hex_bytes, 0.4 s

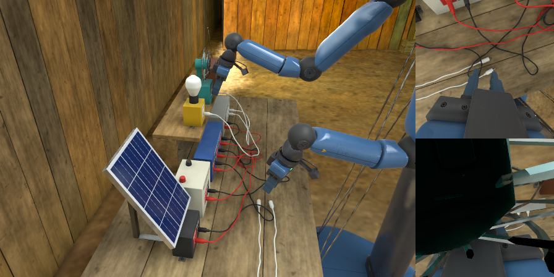R 33 549 1325, -31 95 6, 17 0 99, 28. L 198 665 814, -26 94 21, 62 0 78, 28. Base. Camera 769, 0 51 86, 100 1 0

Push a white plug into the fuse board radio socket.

7118176687F07EB7FDB427B083E88F66A7E0CB3B32800800800
